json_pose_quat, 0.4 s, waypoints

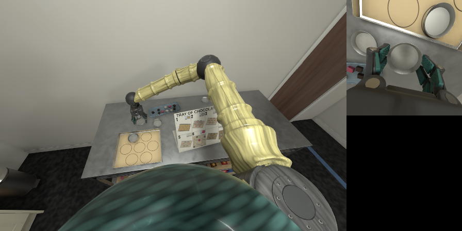R 737 27 896, 1 0 -100, 21 98 1, 77. Base. Head -20 50. Camera 123 -27 1624, 60 -22 -77, -34 -94 0
{"arm": {"position": [0.737, 0.027, 0.896], "rotation": [0.006, 0.108, 0.994, 0.002], "gripper": 0.077}, "base": [0.000, 0.000, 0.000], "head": [-0.349, 0.873]}

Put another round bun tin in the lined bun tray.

{"arm": {"position": [0.629, 0.015, 0.884], "rotation": [0.000, 0.107, 0.994, 0.001], "gripper": 0.073}, "head": [-0.347, 0.872]}
